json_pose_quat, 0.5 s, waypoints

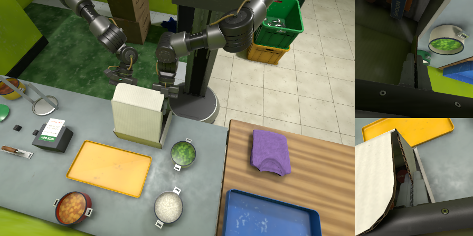R 587 -295 185, 67 -5 -74, -14 -99 -6, 2. L 587 -98 185, 67 4 -74, -13 99 -6, 2. Base. Camera 942 36 850, -45 -9 -89, -24 97 3
{"right": {"position": [0.587, -0.295, 0.185], "rotation": [0.001, -0.930, 0.074, -0.359], "gripper": 0.002}, "left": {"position": [0.587, -0.098, 0.185], "rotation": [0.359, -0.071, 0.931, -0.006], "gripper": 0.002}, "base": [0.000, 0.000, 0.000]}

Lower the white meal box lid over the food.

{"right": {"position": [0.567, -0.300, 0.157], "rotation": [0.005, -0.884, 0.049, -0.464], "gripper": 0.000}, "left": {"position": [0.568, -0.093, 0.157], "rotation": [0.464, -0.044, 0.885, -0.009], "gripper": 0.000}}
